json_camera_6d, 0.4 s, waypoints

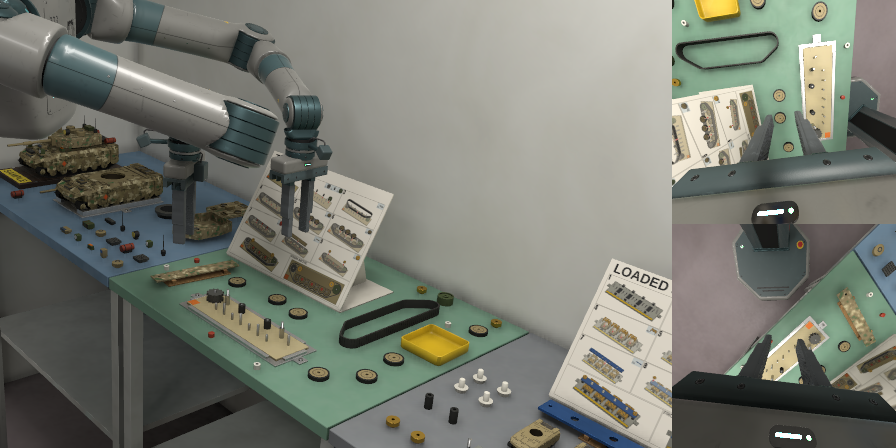R -319 19 1739, -8 94 35, 16 -33 93, 46. L -89 9 1819, -8 94 34, -69 20 -69, 40. Base. Camera 1658, 8 -93 -35
{"right": {"position": [-0.319, 0.019, 1.739], "rotation": [-0.984, -0.128, 0.121, 0.157, -0.330, 0.931], "gripper": 0.046}, "left": {"position": [-0.089, 0.009, 1.819], "rotation": [0.715, 0.292, -0.635, -0.695, 0.197, -0.692], "gripper": 0.040}, "base": [0.000, 0.000, 0.000]}

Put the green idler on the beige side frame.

{"right": {"position": [-0.318, 0.020, 1.738], "rotation": [-0.984, -0.130, 0.121, 0.158, -0.332, 0.930], "gripper": 0.046}, "left": {"position": [-0.088, 0.011, 1.817], "rotation": [0.715, 0.293, -0.635, -0.695, 0.197, -0.692], "gripper": 0.040}, "base": [0.034, -0.055, 0.170]}
